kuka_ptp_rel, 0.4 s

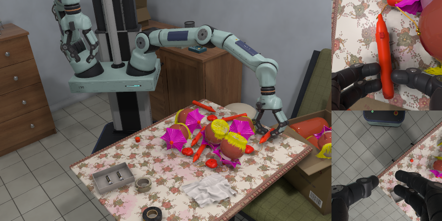R joints -38 55 -11 28 -61 139 -114, 624 57 1132, 0 0 -100, 0 100 0, 28, tips 0 -26 176, 15 25 178, -15 25 178. L joints 56 57 18 40 -32 63 -12, 613 823 736, 36 6 -93, -55 -79 -26, 14, tips 0 18 157, 15 -19 160, -15 -18 159. Torso joints 393. Camera 1801 545 1562, -86 -13 -50, -10 99 -8

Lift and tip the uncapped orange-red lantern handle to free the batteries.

R: PTP_REL {A1 -0.01, A2 -0.04, A3 0.04, A4 0.11, A5 0.06, A6 -0.13, A7 0.12}
R: GRIP(28.6)
L: PTP_REL {A1 6.14, A2 2.38, A3 10.01, A4 -0.53, A5 8.47, A6 -2.85, A7 -14.00}
L: GRIP(0.3)
